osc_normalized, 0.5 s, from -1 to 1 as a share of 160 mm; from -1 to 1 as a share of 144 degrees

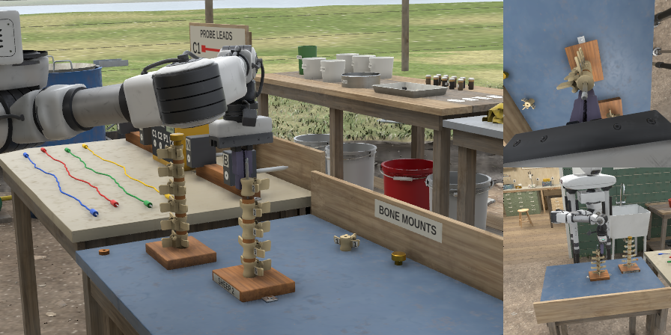R 649 -51 198, 0 -3 -100, -99 11 0, 3. Base. Camera -126 -1349 546, 51 83 -21, 85 -53 -3

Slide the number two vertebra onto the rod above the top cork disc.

[0.002, 0.000, -0.030, 0.000, 0.001, -0.003, 0.57, 0.000, 0.000, 0.000]
